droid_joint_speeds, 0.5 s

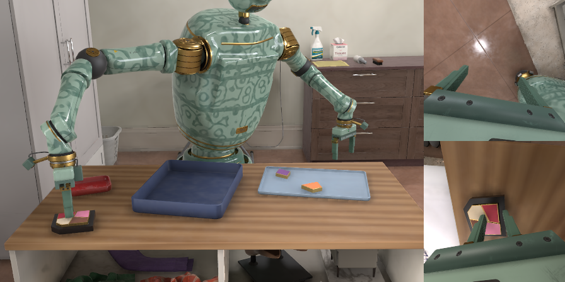R joints 96 106 -110 68 129 -63 87, 276 -742 668, 12 -6 -99, -89 43 -13, 37. L joints -30 55 17 113 73 -77 33, 286 491 512, 2 0 -100, 0 -100 0, 110. Torso joints 114. Camera 1398 -1224 1216, -72 63 -30, 67 75 -3

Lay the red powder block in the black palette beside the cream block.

[-0.04, 0.05, 0.15, 0.04, -0.01, -0.14, 0.06, 0.44, 0.00, 0.00, 0.00, 0.00, 0.00, 0.00, 0.00, 0.00, 0.000]
